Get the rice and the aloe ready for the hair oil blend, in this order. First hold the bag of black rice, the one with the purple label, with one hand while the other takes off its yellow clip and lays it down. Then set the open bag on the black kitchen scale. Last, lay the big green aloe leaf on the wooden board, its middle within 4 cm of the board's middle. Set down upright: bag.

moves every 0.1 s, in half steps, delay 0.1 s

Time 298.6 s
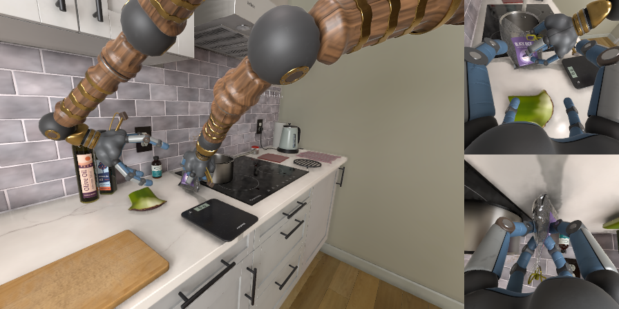C514 R462576463468570564411455503022t500474678i524503679m500516676r482500677e523475335 L429552430574547547565432465170t500595679i594500679m500405679r405500679e460459367

hold
hold
hold
hold
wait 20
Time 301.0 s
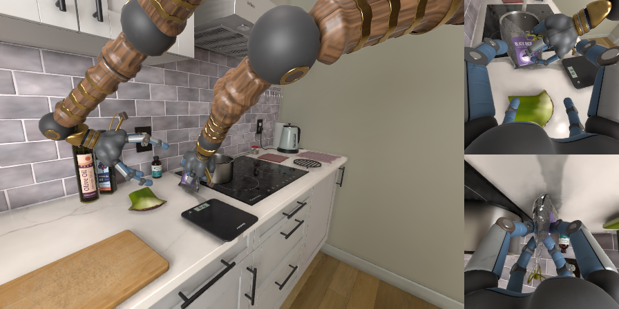C514 R462576463468570564411455503021t500475678i524503679m500515675r482499677e523475335 L429552430574547547565432465170t500595679i594500679m500405679r405500679e460459367

hold
hold
hold
hold
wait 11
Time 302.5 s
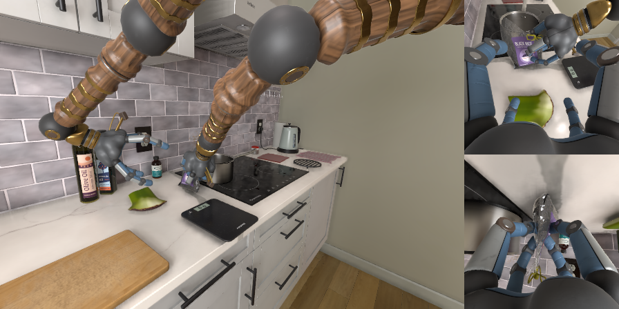C514 R462576463468570564411455503020t500475678i524503679m500515675r482499677e523475335 L429552430574547547565432465170t500595679i594500679m500405679r405500679e460459367

hold
hold
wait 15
R506494497i484497492
R507478491
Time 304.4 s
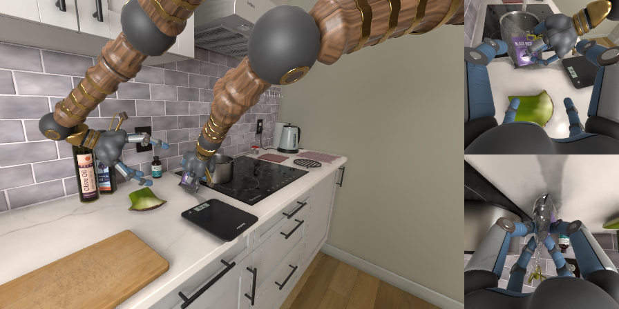C514 R462576463468570564411455503020t500475678i524503679m500515675r482499676e523475335 L429552430574547547565432465170t500595679i594500679m500405679r405500679e460459367

R510464487500498500500
R513470489500488502500
R515482490500476502500
R513488491500468502500
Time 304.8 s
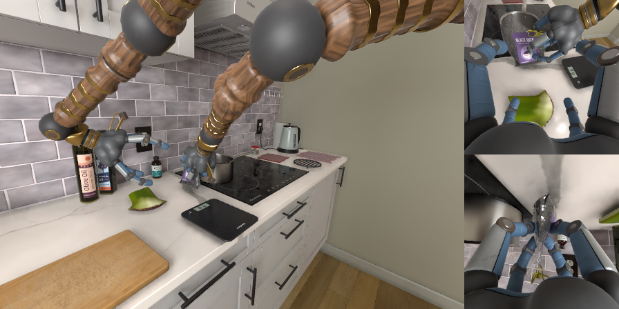C514 R464571461465570562411455500020t500475678i524503679m500515675r482499676e524476329 L429552430575547547565432465170t500595679i594500679m500405679r405500679e460459367

R509488491500464504500
R509492489500464504500
R510492487500464504500
R512494487500464504500
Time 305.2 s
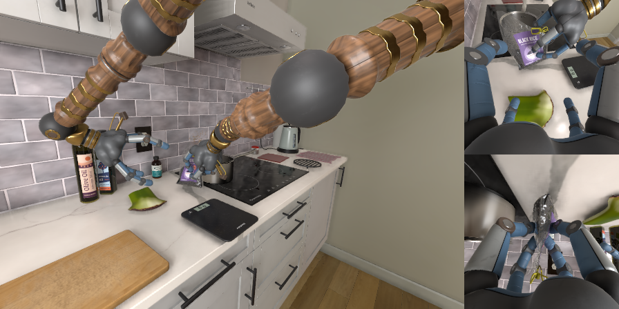C514 R465569459450570551414454479020t500475678i524503679m500515675r483499676e532492326 L430552430575547547565432465170t500595679i594500679m500405679r405500679e460460367

R513496489500466504500e486488535
R513498491500470504500e442414550
R507494491498472504500e439400557
R507496489498472502500e463438558
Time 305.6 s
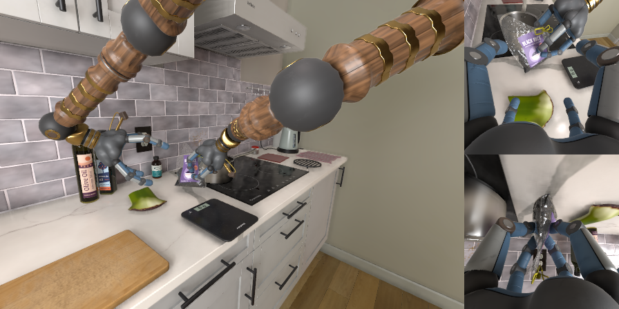C514 R466569456438569537422452458020t500475678i524503679m500515675r483499676e530490331 L430551430574547547565432465170t500595679i594500679m500405679r405500679e459459367

R509498489498470502500e482474554
R511500489498466502500e496502556
R511500489498464502500e502510557
R511502489498464502500e499502562
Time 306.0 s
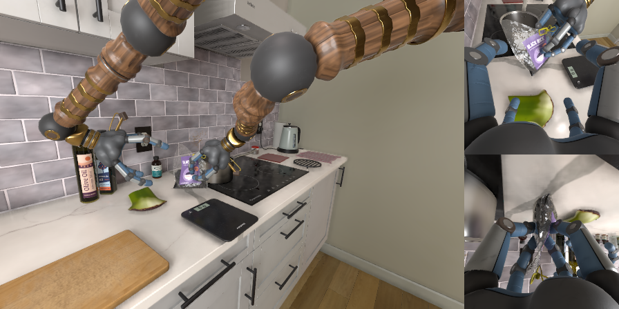C514 R467569453430568521434451443020t500475678i524503679m500515675r483499676e525482341 L429552430574547547565432465170t500595679i594500679m500405679r405500679e460459367

R511504489498466504500e496492570
R509506489498464504500e498488574
R509504489498464502500e499486576
R511506489498464502500e502488575
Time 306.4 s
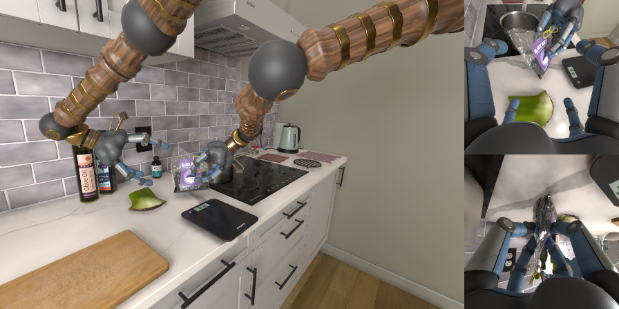C514 R468571450426567502453450428020t500475678i524503679m500515675r483499676e524481353 L429552430574547547565432465170t500595679i594500679m500405679r405500679e460459367

R509504489498466504500e504486575
R509506489498466502500e508490573
R509508491498472502500e511494566
R509516491498480502500e512506550
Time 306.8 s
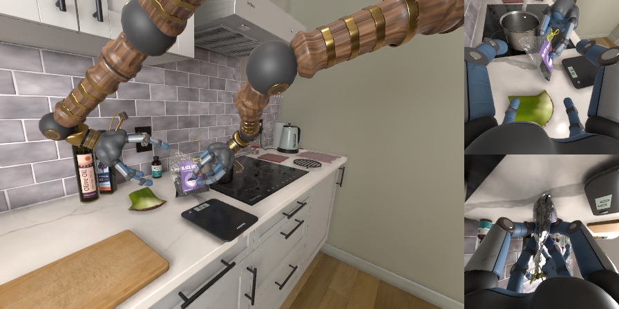C514 R469572447427566482473448419020t500475678i524503679m500515675r483499676e524478367 L429552430574547547565432465170t500595679i594500679m500405679r405500679e460459367

R507518493
R504518496
R502510498
hold
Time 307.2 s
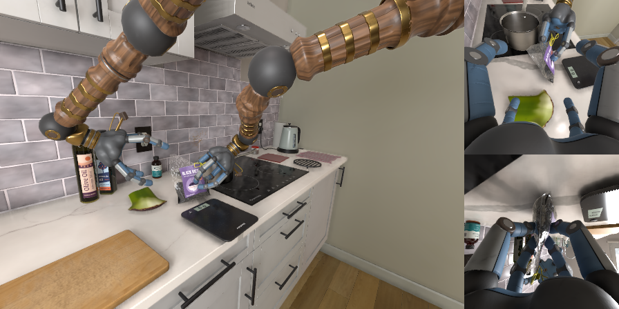C514 R470577446429566475481447417020t500475678i524503679m500515675r483499676e526479372 L429552430574547547565432465170t500595679i594500679m500405679r405500679e460459367

hold
hold
hold
hold
R502498498
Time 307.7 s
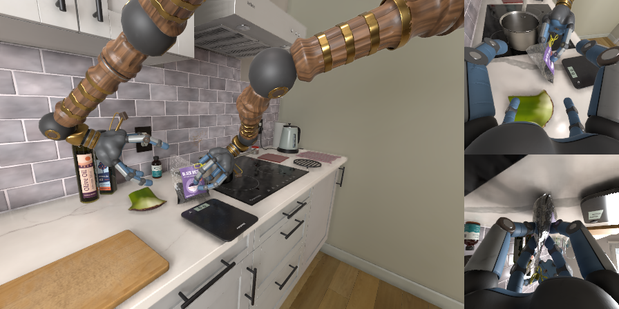C514 R470577446429566475481447417020t500475678i524503679m500515675r483499676e526479372 L429552430574547547565432465170t500595679i594500679m500405679r405500679e460459367

hold
hold
hold
R502498500
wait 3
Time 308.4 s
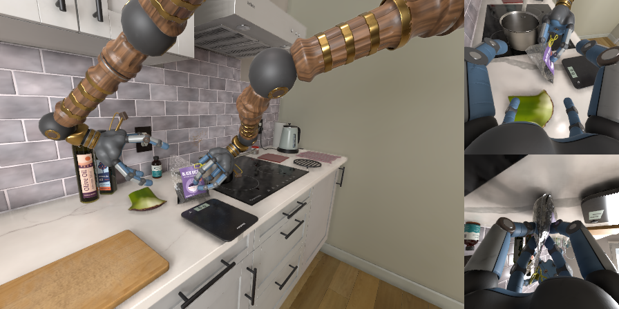C514 R470578446429566475481447417020t500475678i524503679m500515675r483499676e526479372 L429552430574547547565432465170t500595679i594500679m500405679r405500679e460459367

hold
R502496498
hold
hold
hold
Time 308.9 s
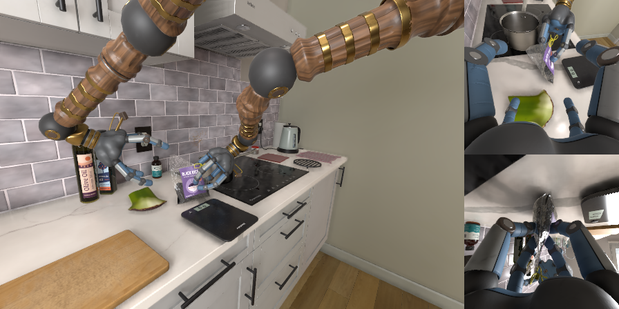C514 R470577446429566475481447417020t500476678i523503679m500515675r483499676e526479372 L429552430574547547565432465170t500595679i594500679m500405679r405500679e460459367

hold
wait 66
R502500498
Rt500502498i491496494m500500498r502501498
Rt500484501i512496499m500521503r481501503
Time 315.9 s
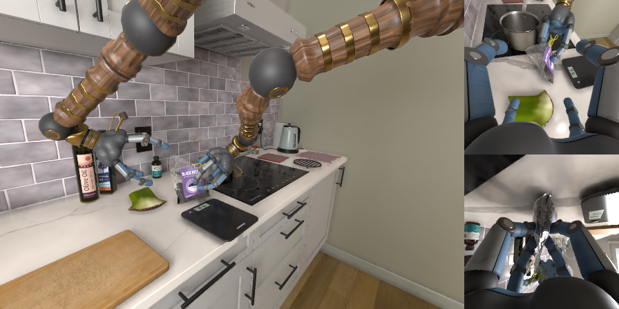C514 R470578446429566475481447417020t500476678i523504679m500515675r484499676e526479372 L429552430574547547565432465170t500595679i594500679m500405679r405500679e460459367

Rt500470502i531496500m500537504r467501503
R502498498500498500500t500474501i534497500m500534503r461501502
R504498500t500478500i533498500m500528501r470500501
Rt500490500i517499500r484500500
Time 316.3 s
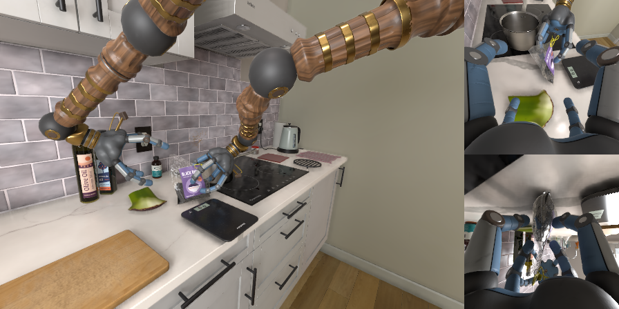C514 R470578446429566474481447417075t500450679i546500679m500545679r456500679e526479372 L429552430574547547565432465170t500595679i594500679m500405679r405500679e460459367

Ri505500500
Rt500499500i498500500
hold
Ri498500500
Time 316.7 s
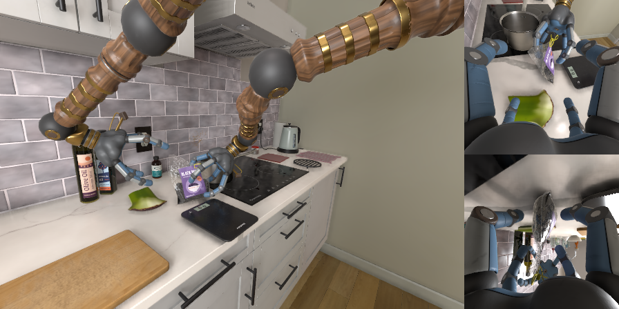C514 R470578446429566474481447417099t500440679i562500679m500559679r440500679e526479373 L429552430574547547565432465170t500595679i594500679m500405679r405500679e460459367

hold
hold
hold
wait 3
R513488506
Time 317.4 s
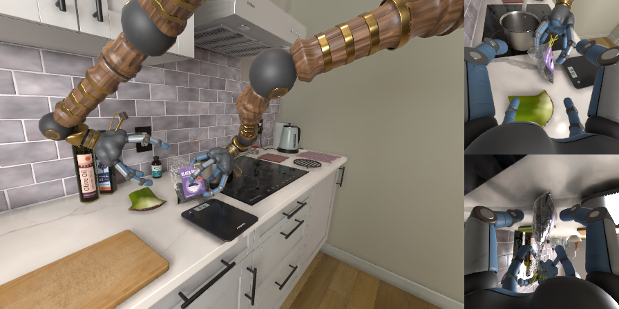C514 R470578446429566474481447417099t500440679i560500678m500559679r440500679e526479373 L429552430574547547565432465170t500595679i594500679m500405679r405500679e460459367

R529474513
R534464518500500496500
R530462516501500490500
R521462510502500480500
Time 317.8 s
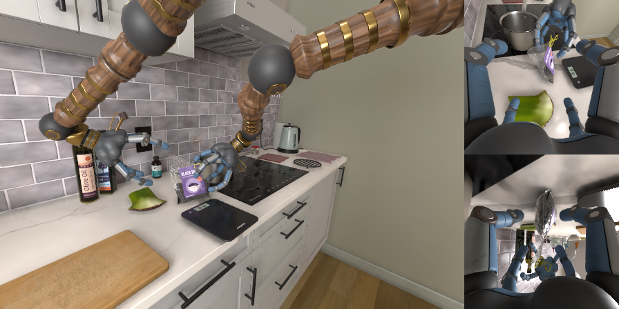C514 R475572449431568475480448417099t500440679i560500678m500559679r440500679e526477373 L429552430575547547565432465170t500595679i594500679m500405679r405500679e460459367

R513468506502498468500
R506468503502498464500
R504468502502498462500
R504468502502498462500
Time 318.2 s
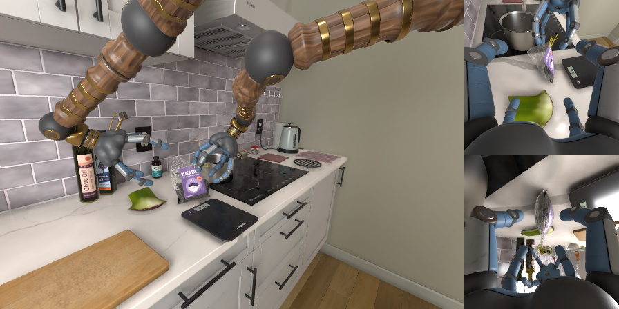C514 R478566450448582475469455416099t500440679i560500678m500559679r440500679e523472370 L429552430575547547565432465170t500595679i594500679m500405679r405500679e460460367

R504468502504498462500
R502468502504498462500
R504468502502498462500e502496516
R504470502502498462500e505500523
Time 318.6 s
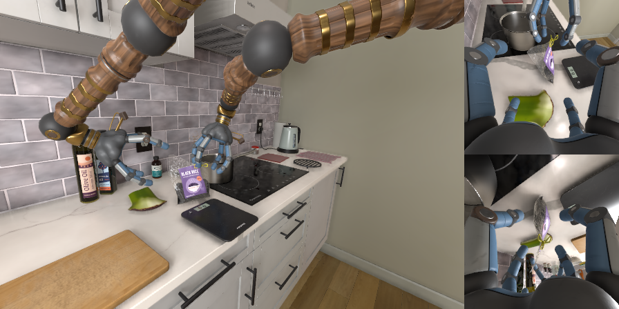C514 R479559451474594477459468415099t500440679i560500678m500559679r440500679e521468368 L429552430574547547565432465170t500595679i594500679m500405679r405500679e460459367

R504472502502498462500
R504470502502498464500
R504470500502498464500
R504472502504498464500 L511502507502506500500
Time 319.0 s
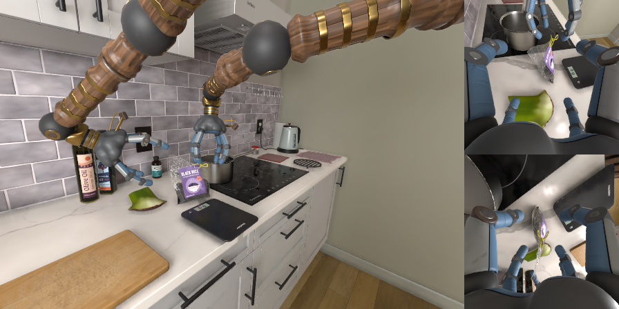C514 R480553452501598479453482414099t500440679i560500679m500559679r440500679e522467371 L429552430574547547565432465170t500595679i594500679m500405679r405500679e460459367

R504474502504498466500 L522510521504512500500e491560477
R504478500501498472500 L527516527504514500500
R504484500500498482500 L529516527506512501500
R506490499499500490500 L520508516506508501500
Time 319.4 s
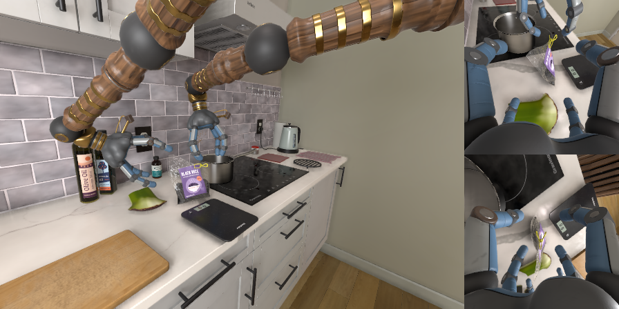C514 R481548453525595481451495413099t500440679i560500679m500559679r440500679e524466379 L433555435578546542562433458170t500595679i594500679m500405679r405500679e459467365

hold
L506496497
L506494497500498500500
hold
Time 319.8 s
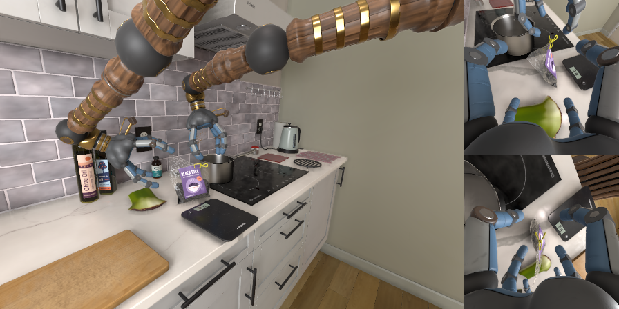C514 R481548453528594481451497413099t500440679i560500678m500559679r440500679e524465382 L434556437579545541561434455170t500595679i594500679m500405679r405500679e458471362

R504498500
hold
hold
L507496495
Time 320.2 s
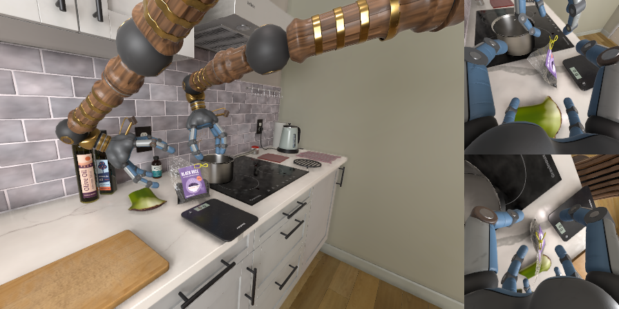C514 R481548453527594481451497413099t500440679i560500678m500559679r440500679e524465382 L434556437579545541561434456170t500595679i594500679m500405679r405500679e458471363

hold
hold
hold
L522510499t500494500i496500500m500503499r503500499
L538526502t500488500i490500500m500508499r508500499
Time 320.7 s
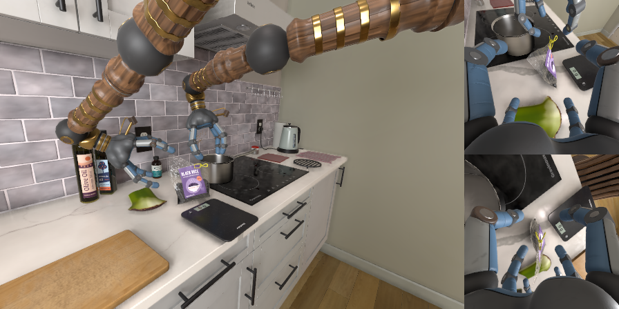C514 R481548453527594481451496413099t500440679i560500679m500559679r440500679e524465382 L434555437579545541561434456170t500595679i594500679m500405679r405500679e459470363

L554540504500498500500t500487500i488500500m500511500r511500500
R506498499 L562548507i488500500m500512500r512500500
L564548507500498500500t500496500i488500500m500513500r513500500e537538508
L558544505t500497500i487500500m500512500r512500500
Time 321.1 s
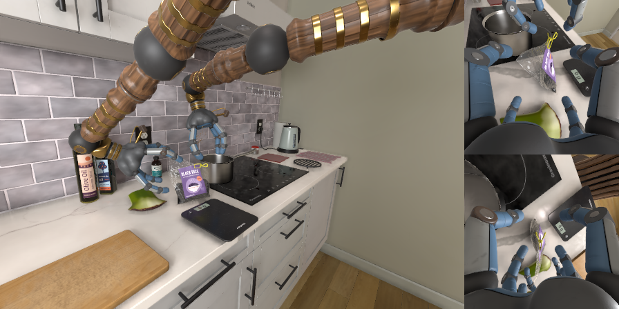C514 R481548453527594481451496413099t500440679i560500679m500559679r440500679e524465382 L444564438579545542561434456146t500582679i583500679m500416679r416500679e466473368

L552538506t500496500i488500500m500512500r512500500
L546534505t500493500i488500500m500512500r512500500
L540528505t500492500i488500500m500512500r512500500
L534520504t500491500i488500500m500512500r512500500
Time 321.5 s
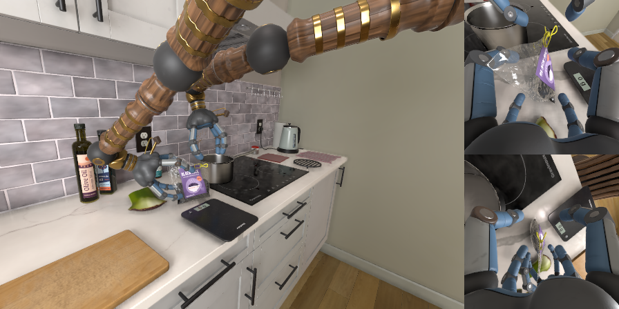C514 R481548453527594481451496413099t500440679i560500678m500559679r440500679e524465382 L455573440579545542561434457127t500577679i568500679m500431679r431500679e474478371

L520510502t500489500i488500500m500512500r512500500
Lt500488500i488500500m500512500r512500500
Lt500488500i488500500m500512500r512500500
Lt500488500i488500500m500512500r512500500
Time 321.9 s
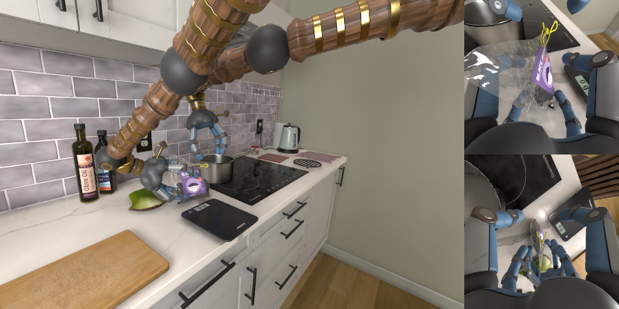C514 R481548453527594481451496413099t500440679i560500678m500559679r440500679e524465382 L459577441579545542561434457100t500564679i554500679m500445679r445500679e476480371

Lt500488500i488500500m500512500r512500500
Lt500488500i488500500m500512500r512500500
Lt500488500i488500500m500512500r513500500
Lt500488500i488500500m499514499r515499499
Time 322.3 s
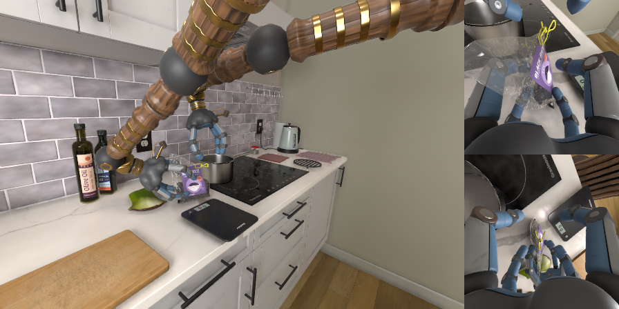C514 R481548453527594481451497413099t500440679i560500678m500559679r440500679e524465382 L459577441579545542561434457072t500549679i540500679m501457680r455501680e476480371

Lt500488500i488500500m498515499r502499498
Lt500488500i487500500m498502498
Lt500488500i487500500
Lt500488500i494500499
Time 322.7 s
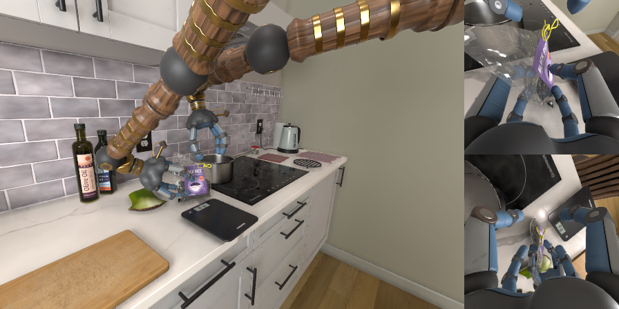C514 R481548453527594481451496413099t500440679i560500679m500559679r440500679e524465382 L459577441579545542561434457049t500534679i526500679m502465681r457502680e476480371

Lt500488500i495500499
Lt500499499i495500498m499508498r507499498
Lt500497497i488500495m499515496r514499496
Lt500496500i498501500m499506500r506499500
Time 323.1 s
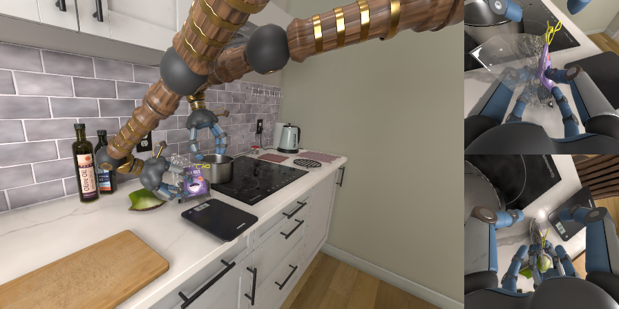C514 R481548453527594481451496413099t500440679i560500678m500559679r440500679e524465382 L459577441579545542561434457041t500522679i519499679m501461679r456501679e476480371

L504496496t500498500i498500499m499503499r503499499
Lt500494498i492500496m499508496r509499496
Lt500489494i484500492m499517493r518499493
Lt500489494i483500491m499518492r519499493
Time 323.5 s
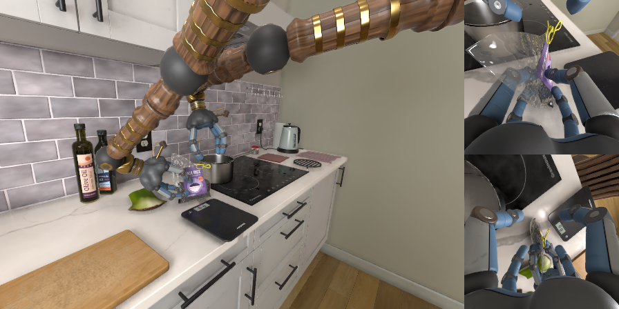C514 R481548453527594481451496413099t500440679i560500679m500559679r440500679e524465382 L459577441579545542561434457038t500521679i517500679m501463680r457501680e476479371

hold
Li487501493m499515494
Lt500493497
Lm499513495
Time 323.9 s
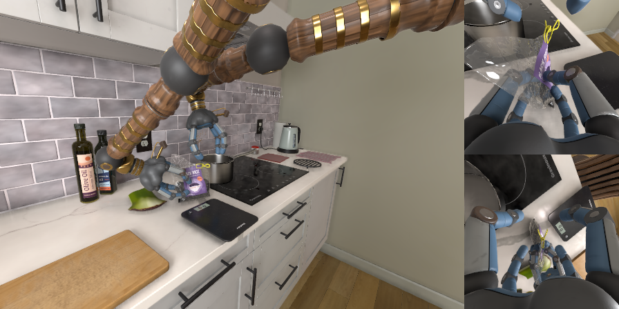C514 R481548453527594481451496413099t500440679i560500679m500559679r440500679e524465382 L459577441579545542561434457029t500516677i513499677m501468678r461502678e476479371

hold
hold
hold
hold
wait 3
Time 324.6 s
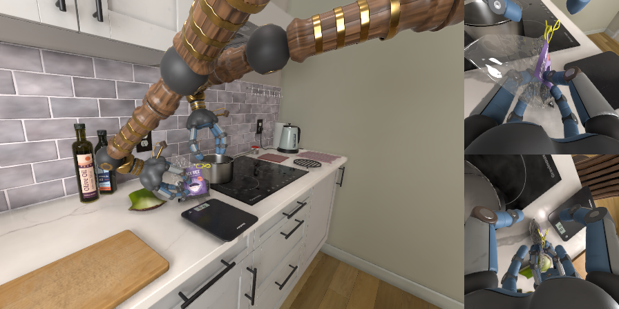C514 R481548453527594481451496413099t500440679i560500678m500559679r440500679e524465382 L459577441579545542561434457028t500516677i513499677m501468678r462502678e476479371

hold
hold
hold
hold
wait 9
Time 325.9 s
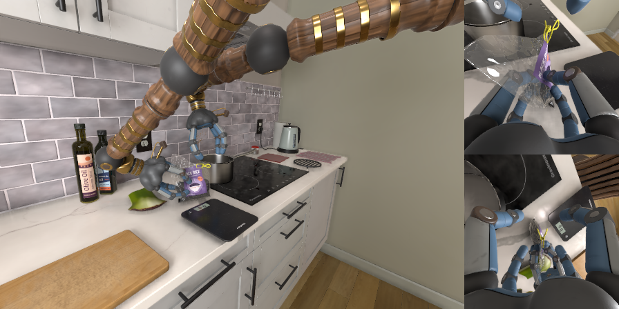C514 R481548453527594481451496413099t500440679i560500679m500559679r440500679e524465382 L459577441579545542561434457028t500516677i511498677m501469678r462502678e476479371

hold
hold
hold
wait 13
R511512495502498504500t500502500i498500500m500498500r502500500
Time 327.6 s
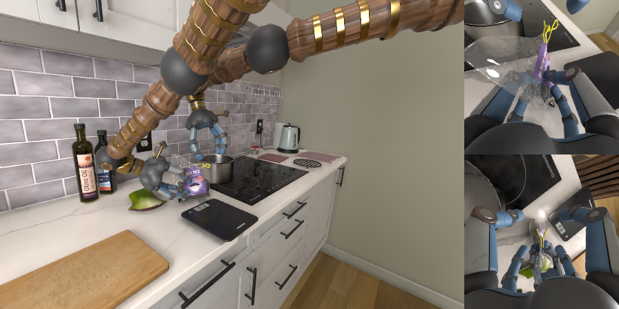C514 R481548453527594481451496413099t500440679i560500679m500559679r440500679e524465382 L459577441579545542561434457028t500517678i510497676m501469678r462502678e476479371

R515526492501496506500t500508500i493500500m500492500r508500500
R517532490499496506500t500512500i489500500m500488500r512500500
R515530492500498504500t500512500i489500500m500488500r512500500
R513528493t500512500i489500500m500488500r512500500
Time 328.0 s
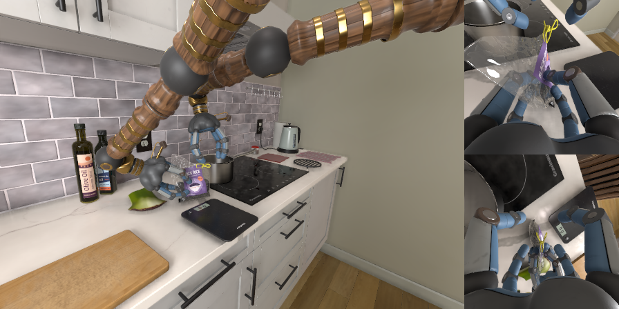C514 R483553452525595481453495412086t500447679i554500679m500553679r447500679e524468378 L459577441579545542561434457028t500517678i510497676m501469678r462502678e476479371

R511522495t500512500i489500500m500488500r512500500
R508512497t500512500i489500500m500488500r512500500
Rt500512500i489500500m500488500r512500500
Rt500512500i488500500m500488500r512500500
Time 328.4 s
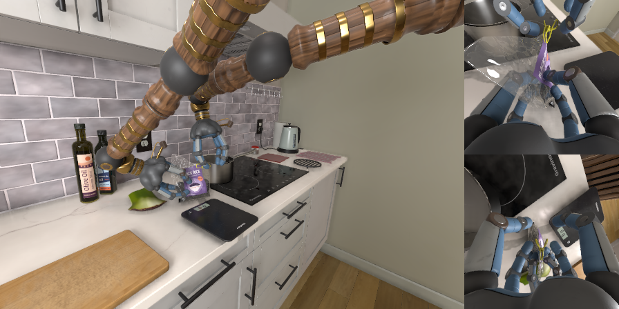C514 R484558451524595482453495412056t500463679i541500679m500539679r461500679e524471377 L459577441579545542561434457028t500517678i510497676m501469678r462502678e476479371

Rt500512500i488500500m500488500r512500500
Rt500513500i488500500m500487500r513500500 L504496498
Rt500508500i488500500m500500499r503500500
Rt500506500i488500500r499501499
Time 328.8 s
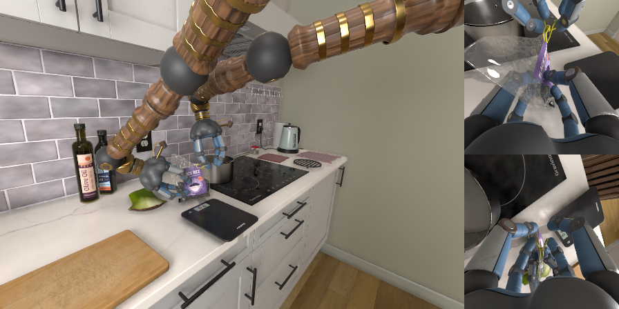C514 R484558451524595482453495412030t500478679i528500679m500528681r472499680e524470377 L459577441579545542561434457028t500517678i510497676m501469678r462502678e476479371

R506498499t500502498i497500498m499490496r509501496
Rt500508494i490500492m499478491r520501491
Rt500515489i481500485m500467483r532500483
Rt500518488i475500482m499463477r537502477
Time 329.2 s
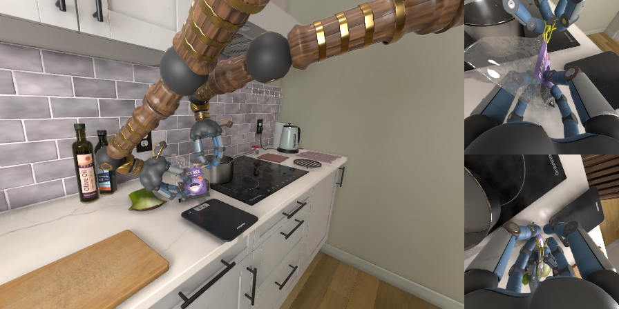C514 R484558451524595482453495412021t500485677i517500676m501526680r474498680e524471377 L459577441579545542561434457028t500517678i510497676m501469678r462502678e476480371

Ri482500487m495471481r529505480
Rt500509494i486500491m495479486r521505486
Rt500504498i493500496m495486492r514504491
hold
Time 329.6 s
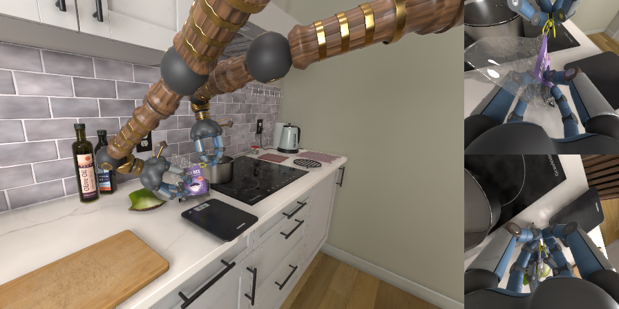C514 R484558451524595482453495412002t500492672i511500671m505514674r486495675e524470377 L459577441579545542561434457028t500517678i510497676m501469678r462502678e476479371

hold
Ri492500495m495485491
hold
hold
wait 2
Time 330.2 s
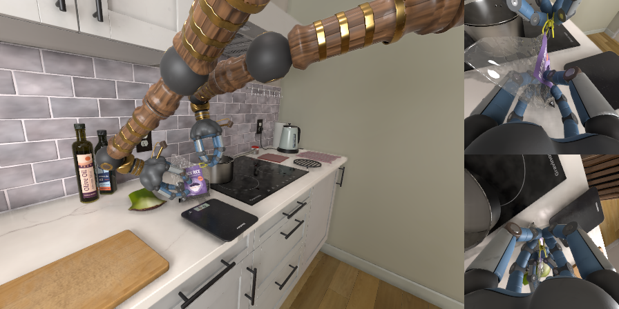C514 R484558451524595482453495412004t500491673i511500672m505514675r485495675e524470377 L459577441579545542561434457028t500517678i510497676m501469678r462502678e476480371

hold
hold
hold
hold
hold
hold
hold
hold
hold
Rm495484490
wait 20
Rr515504491
hold
hold
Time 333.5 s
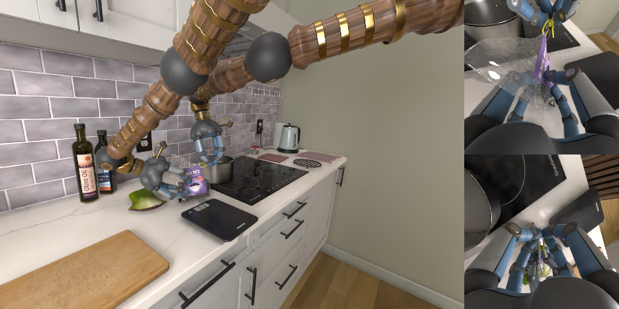C514 R484558451524595482453495412004t500491673i511500672m505514675r485495675e524470377 L459577441579545542561434457028t500517678i510497676m500469678r462502678e476480371

hold
hold
hold
hold
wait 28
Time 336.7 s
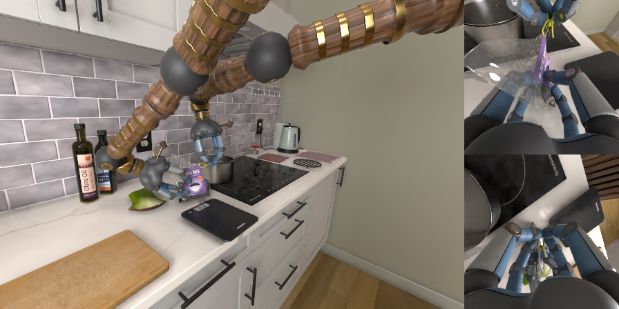C514 R484558451524595482453495412004t500491673i511500672m505514675r484494675e524470377 L459577441579545542561434457028t500517678i509497676m500469678r462502678e476480371

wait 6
Re510514517
Re512522517
Re514522520
R512498501
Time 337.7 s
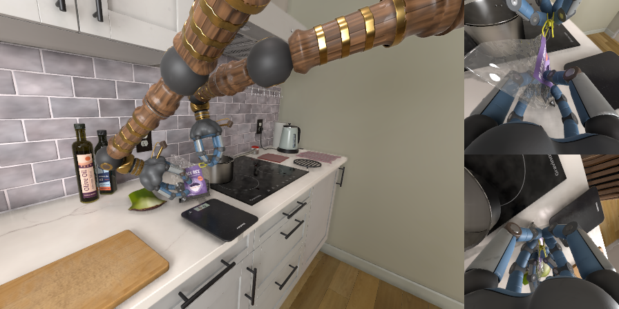C514 R484558451524595482453495412004t500491673i511500672m505514675r484494675e525473377 L459577441579545542561434457028t500517678i509497676m500469678r462502678e476480372

R528494505
R540486507
R542470505
R540464499502504500500
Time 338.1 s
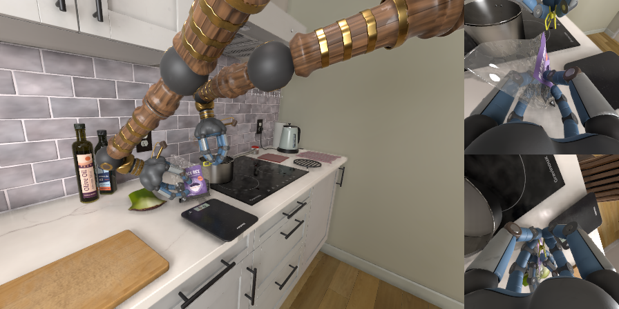C514 R490556452524595482453495412004t500491673i511500672m505514675r484494675e525475374 L459577441579545542561434457028t500517678i509497676m500469678r462502678e476480371

R536474484504516498500t500507495i489500493m495481487r518504489
R532490467506526497500t500510494i486500491m495478485r521504487
R531500457508530497500t500512492i483500488m495475482r524504484
R531506455508532497500t500511492
